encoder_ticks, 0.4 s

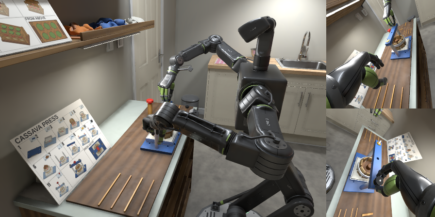R joints 122 44 -124 106 126 -39 -28, 463 -109 218, 0 1 -100, 34 94 1, 21, tips 13 26 124, 24 63 126, 6 61 126, -10 42 56, -22 42 51. L joints 122 96 -114 113 124 -58 -44, 392 333 238, 15 -22 -97, -56 79 -26, 35, tips 15 -22 124, 24 -72 125, 6 -72 125, -10 -40 66, -21 -39 60. Torso joints 432. Base. Camera 164 1076 699, 24 -88 -40, -96 -27 0
3435,2550,633,3253,3485,1603,1733,21,13,26,124,24,63,126,6,61,126,-10,42,56,-22,42,51,3438,3137,753,3338,3461,1391,1548,35,15,-22,124,24,-72,125,6,-72,125,-10,-40,66,-21,-39,60,432,0,0,2048

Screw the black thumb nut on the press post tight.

3649,2418,380,3379,3229,1826,2343,6,18,39,121,22,53,123,6,52,122,-10,42,56,-22,42,51,3438,3138,754,3339,3461,1389,1548,36,15,-21,125,24,-73,126,6,-72,125,-10,-40,66,-21,-39,59,431,0,0,2048
